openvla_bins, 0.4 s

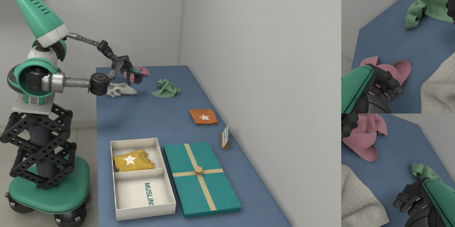R -256 -205 2029, -7 86 51, 59 -38 71, 39, tips 15 20 124, 21 74 126, 4 74 126, -12 74 121, -28 76 109. L -373 -294 2157, -9 85 51, -90 15 -42, 38, tips 15 -20 124, 21 -73 125, 4 -73 125, -13 -74 122, -28 -76 109. Base. Camera 990, 7 -85 -52

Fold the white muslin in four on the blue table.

127 145 149 129 131 128 104 128 128 128 128 128 128 128 128 128 128 128 128 128 128 128 130 154 136 128 123 122 101 128 128 128 128 128 128 128 128 128 128 128 128 128 128 128 128 128 128
